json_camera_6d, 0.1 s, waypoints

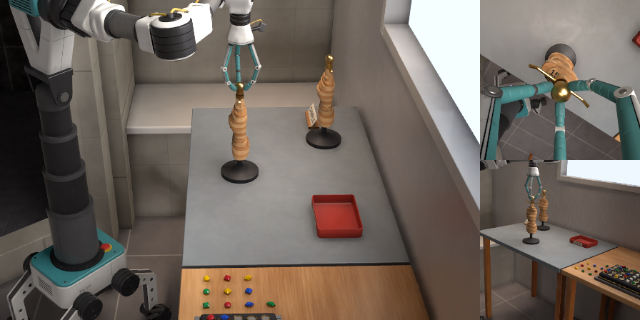R -1 -226 2130, -1 84 54, 12 54 -83, 24, tips 0 -18 199, 17 10 199, -16 9 199. Base. Camera 1285, 0 -84 -54
{"arm": {"position": [-0.001, -0.226, 2.130], "rotation": [0.993, -0.058, 0.105, 0.119, 0.537, -0.835], "gripper": 0.024, "thumb": [0.000, -0.018, 0.199], "index": [0.017, 0.010, 0.199], "middle": [-0.016, 0.009, 0.199]}, "base": [0.000, 0.000, 0.000]}

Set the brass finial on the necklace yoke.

{"arm": {"position": [-0.001, -0.226, 2.130], "rotation": [0.987, -0.088, 0.137, 0.163, 0.533, -0.830], "gripper": 0.010, "thumb": [0.000, -0.017, 0.199], "index": [0.017, 0.010, 0.200], "middle": [-0.016, 0.009, 0.200]}, "base": [0.000, -0.001, 0.000]}
